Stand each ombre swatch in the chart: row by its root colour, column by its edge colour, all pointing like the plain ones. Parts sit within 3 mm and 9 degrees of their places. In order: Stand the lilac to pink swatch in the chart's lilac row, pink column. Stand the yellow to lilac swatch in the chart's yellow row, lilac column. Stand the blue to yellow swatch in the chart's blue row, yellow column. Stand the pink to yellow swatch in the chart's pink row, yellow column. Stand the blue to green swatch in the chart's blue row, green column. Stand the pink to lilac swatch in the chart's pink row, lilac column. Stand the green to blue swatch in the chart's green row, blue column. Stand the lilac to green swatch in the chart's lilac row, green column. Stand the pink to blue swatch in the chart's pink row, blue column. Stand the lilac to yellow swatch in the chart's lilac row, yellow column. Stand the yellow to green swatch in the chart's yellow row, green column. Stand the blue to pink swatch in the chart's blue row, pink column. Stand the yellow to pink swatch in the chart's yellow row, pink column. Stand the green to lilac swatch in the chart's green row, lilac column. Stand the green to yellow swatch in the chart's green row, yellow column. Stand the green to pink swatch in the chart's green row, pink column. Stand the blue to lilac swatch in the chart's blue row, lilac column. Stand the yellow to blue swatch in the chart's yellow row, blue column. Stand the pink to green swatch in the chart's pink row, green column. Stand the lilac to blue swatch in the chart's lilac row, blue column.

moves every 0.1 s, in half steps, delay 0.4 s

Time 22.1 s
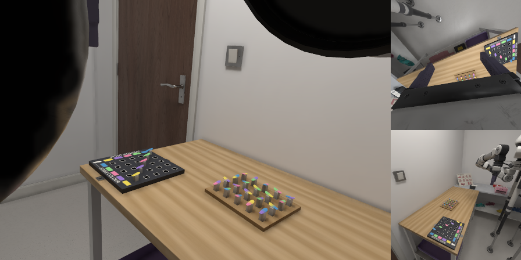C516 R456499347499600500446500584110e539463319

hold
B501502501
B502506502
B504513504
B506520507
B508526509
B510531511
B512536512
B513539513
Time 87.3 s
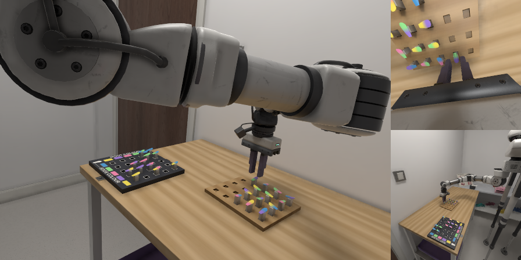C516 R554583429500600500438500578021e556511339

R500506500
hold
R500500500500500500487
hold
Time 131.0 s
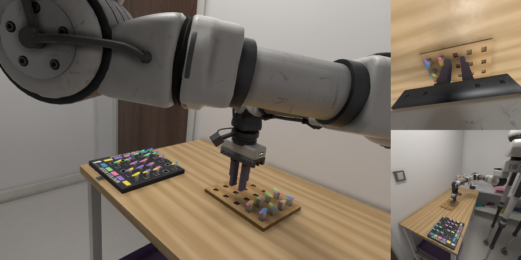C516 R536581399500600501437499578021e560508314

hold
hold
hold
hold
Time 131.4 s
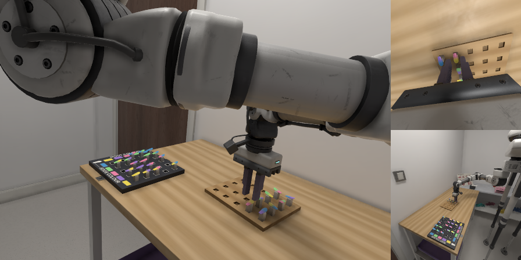C516 R542583393500600500437500578021e559507305

hold
R500520502
R500540502
R498542502
R498530500
R500514500
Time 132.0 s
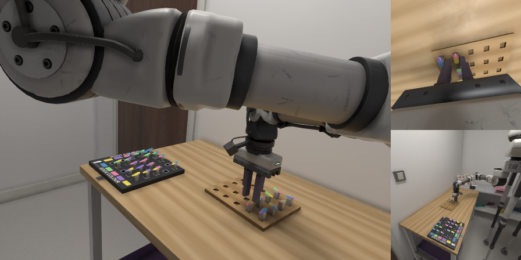C516 R543583393500600500437500578021e559508305

R500506500
hold
R500500500500500500487
hold
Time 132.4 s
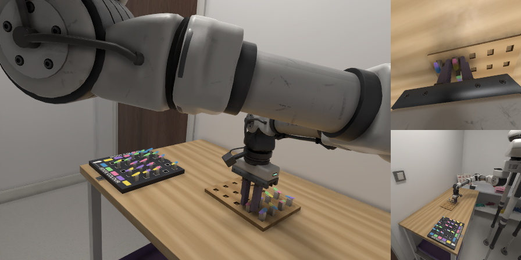C516 R542591393500600500437500578021e559511306

hold
hold
hold
hold
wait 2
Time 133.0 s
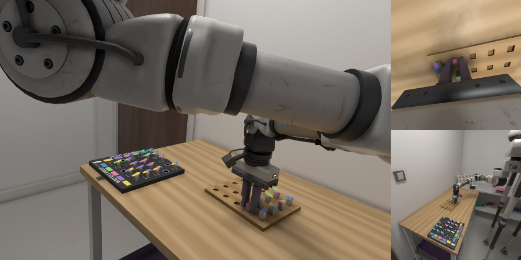C516 R542591393500600500437500578012e559512306

R500486500
R498468502
R494452505e502482500
R483448508
R458454518
R431464529500498500500
R404480542500496500500
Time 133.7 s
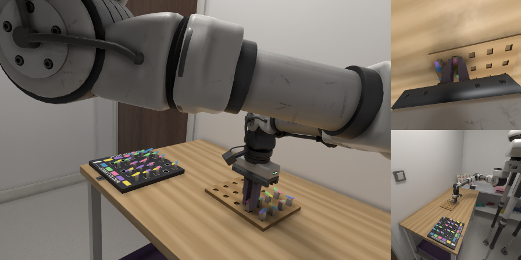C516 R542588393500600500437500578011e559510306

R388492549
R379498552500496502500e492518597
R377500553
R377500553502496500500
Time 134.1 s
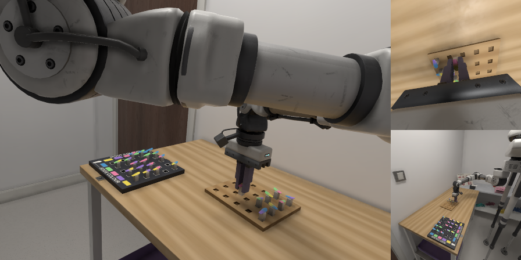C516 R535579397500600500437500578011e560506311

R379500554
R379500554500496500500
R379500554
R379500552500496502500e441516611
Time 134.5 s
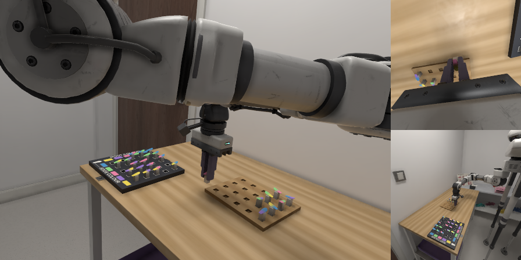C516 R511578407500600500435500576011e558509330

R379500552e432520605
R379500554502496500500
R381500552
R394502547502496500500
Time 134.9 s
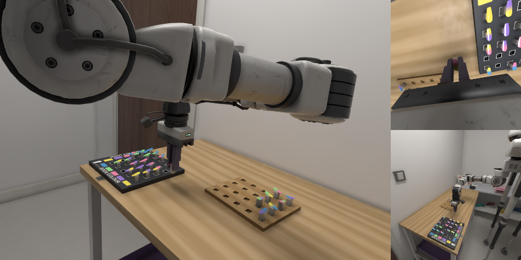C516 R486578417500600499434501575011e550510354

R413506539
R442516526
R467526515500498502500
R486534505
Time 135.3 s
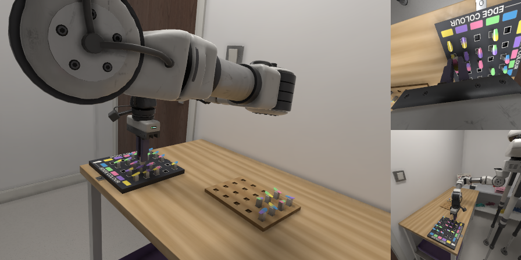C516 R462578428500600500432501573011e535513375

R496532502
R500520500
hold
R502500500
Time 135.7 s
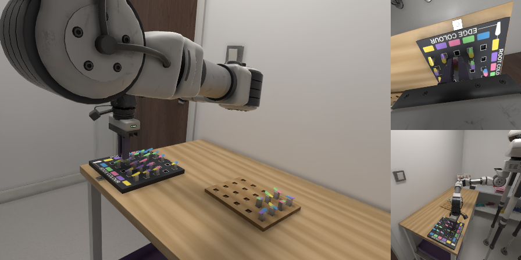C516 R448581434500600500431500572011e524514385

hold
hold
hold
R500510500
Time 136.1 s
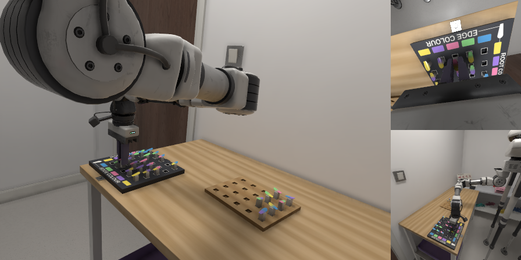C516 R448585434500600500431500572011e523516385

R502518500
R502522500
R502520500
R500518498
R500516498
